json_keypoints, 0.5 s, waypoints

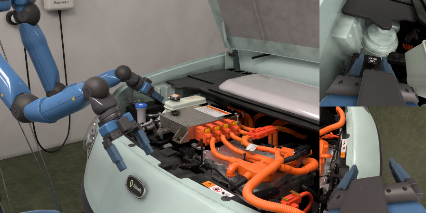R 730 -464 920, 53 -20 -82, -52 -84 -13, 94. L 606 388 848, 55 55 -63, 71 -71 0, 51. Camera 1047 -1570 1425, -20 93 -30, 98 21 -3
{"right": {"points": [665.9, -440.0, 1018.5, 759.7, -416.2, 927.5, 700.0, -512.2, 912.3]}, "left": {"points": [540.3, 322.0, 923.1, 631.5, 363.0, 847.9, 581.5, 412.8, 847.6]}}

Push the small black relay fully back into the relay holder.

{"right": {"points": [665.7, -440.1, 1018.0, 759.5, -416.4, 927.0, 699.8, -512.4, 911.8]}, "left": {"points": [537.2, 319.3, 940.0, 628.1, 359.5, 863.8, 577.3, 410.1, 863.7]}}
